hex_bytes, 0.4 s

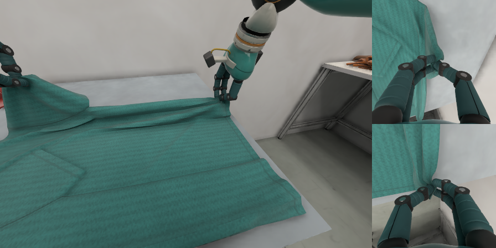R 108 175 345, -10 93 36, -20 -37 91, 0, tips 0 -8 144, 12 5 147, -12 4 147. L -366 96 264, -7 95 31, -23 -31 92, 0, tips 0 7 145, 12 -4 147, -12 -6 146. Base. Head 0 40. Camera 406, 0 64 76, 100 0 0

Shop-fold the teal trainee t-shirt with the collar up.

8007947C479C8057FFFFF8008008008008008008008008008066CC7737A67FF802FFF800800800800800800800800800800800800800800
